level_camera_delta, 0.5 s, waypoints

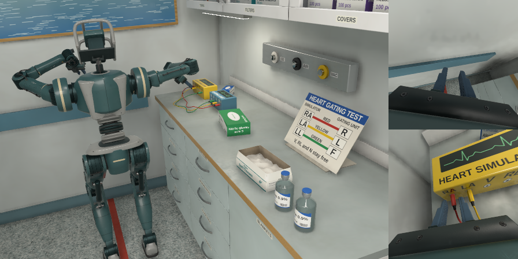R -70 664 2390, 63 71 30, 33 10 -94, 27. L -774 499 2261, 5 68 73, 100 0 -7, 28. Base. Camera 722, -2 39 92, 100 6 0

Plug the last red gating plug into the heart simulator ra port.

R430378471504485503500 L500500500 B500500500
